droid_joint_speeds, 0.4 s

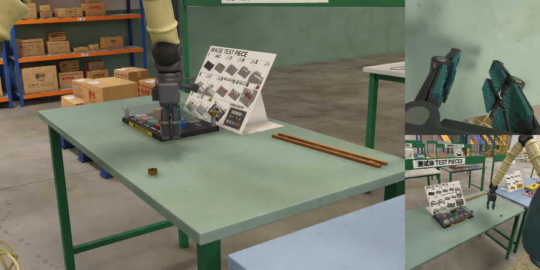R joints 142 11 3 124 -30 -20 71, 605 -249 89, 1 0 -100, -73 -69 -1, 44. Torso joints 680. Base. Camera -302 -1289 466, 68 68 -27, 70 -71 -3

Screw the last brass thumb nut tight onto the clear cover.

[0.11, 0.08, -0.27, 0.50, -0.74, 0.38, -0.64, 0.61, 0.001, 0.000, 0.000, 0.000]
